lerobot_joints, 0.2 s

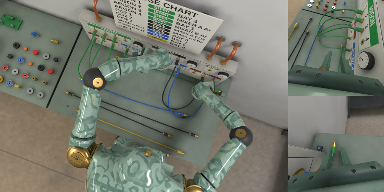R joints 105 26 -123 85 -148 98 -71, 606 -280 848, 32 -55 -77, -92 -37 -12, 28. L joints 126 11 -123 76 -129 132 -84, 558 202 1031, -1 64 -77, 100 1 0, 28. Torso joints 267. Base. Camera 255 36 2072, 15 5 -99, 35 -94 0
{"right_j1.pos": 104.7, "right_j2.pos": 26.2, "right_j3.pos": -122.7, "right_j4.pos": 85.2, "right_j5.pos": -148.0, "right_j6.pos": 97.5, "right_j7.pos": -71.0, "right_grip.pos": 25, "left_j1.pos": 126.1, "left_j2.pos": 10.5, "left_j3.pos": -123.1, "left_j4.pos": 75.9, "left_j5.pos": -128.7, "left_j6.pos": 131.9, "left_j7.pos": -84.5, "left_grip.pos": 25, "t1.pos": 266.6, "forward.pos": 0.0, "left.pos": 0.0, "turn_left.pos": 0.0}

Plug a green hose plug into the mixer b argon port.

{"right_j1.pos": 108.0, "right_j2.pos": 24.5, "right_j3.pos": -124.1, "right_j4.pos": 86.1, "right_j5.pos": -146.0, "right_j6.pos": 101.9, "right_j7.pos": -73.2, "right_grip.pos": 28, "left_j1.pos": 126.2, "left_j2.pos": 10.7, "left_j3.pos": -123.1, "left_j4.pos": 76.1, "left_j5.pos": -128.7, "left_j6.pos": 131.9, "left_j7.pos": -84.5, "left_grip.pos": 25, "t1.pos": 266.2, "forward.pos": 0.1, "left.pos": 0.0, "turn_left.pos": 0.0}
